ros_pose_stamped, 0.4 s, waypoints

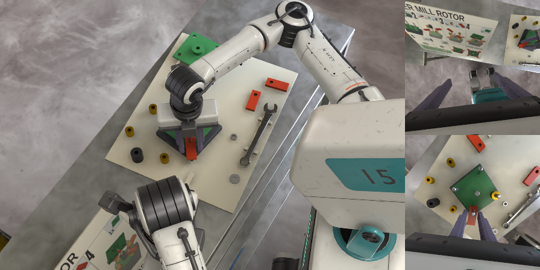R 436 -241 63, 0 0 -100, -95 -32 0, 32. L 353 118 346, 0 0 -100, 0 -100 0, 128. Base. Camera 235 343 1221, 14 -47 -87, -97 -23 -3
right_pose: {position: {x: 0.4355, y: -0.2415, z: 0.0628}, orientation: {x: -0.813, y: 0.582, z: -0.001, w: 0.000}}
right_gripper: {position: 0.0315}
left_pose: {position: {x: 0.3534, y: 0.1179, z: 0.3461}, orientation: {x: 1.000, y: 0.000, z: 0.000, w: 0.001}}
left_gripper: {position: 0.1280}
base: {forward: 0.0000, left: 0.0000, turn_left: 0.000}

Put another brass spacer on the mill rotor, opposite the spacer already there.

right_pose: {position: {x: 0.4353, y: -0.2416, z: 0.0823}, orientation: {x: -0.813, y: 0.583, z: -0.001, w: 0.000}}
left_pose: {position: {x: 0.3533, y: 0.1180, z: 0.3463}, orientation: {x: 1.000, y: 0.000, z: 0.000, w: 0.001}}
base: {forward: -0.0002, left: 0.0000, turn_left: 0.000}
